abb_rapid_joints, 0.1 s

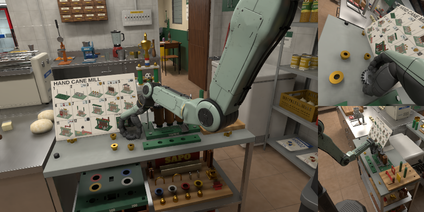R joints 5 14 81 18 -62 -31, 659 23 -5, 0 0 -100, 93 38 0, 54, tips 19 19 149, 31 92 150, 8 92 150, -13 48 79. Torso joints 834. Camera -122 492 515, 71 -59 -39, -66 -75 -5
MoveAbsJ [5.0,13.6,80.5,18.1,-61.7,-31.0], vmax, fine, tool0;
g_MoveTo 53.5;
Set_thumb [19.3,19.1,148.8];
Set_index [31.0,91.7,150.3];
Set_middle [8.3,91.7,149.9];
Set_ring [-13.3,48.3,79.0];
Set_torso [833.9];

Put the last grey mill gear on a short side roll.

MoveAbsJ [5.0,13.6,80.5,18.0,-61.7,-31.0], vmax, fine, tool0;
g_MoveTo 36.3;
Set_thumb [21.3,45.1,143.8];
Set_index [30.0,79.7,148.3];
Set_middle [7.3,80.7,146.9];
Set_ring [-13.3,48.1,75.5];
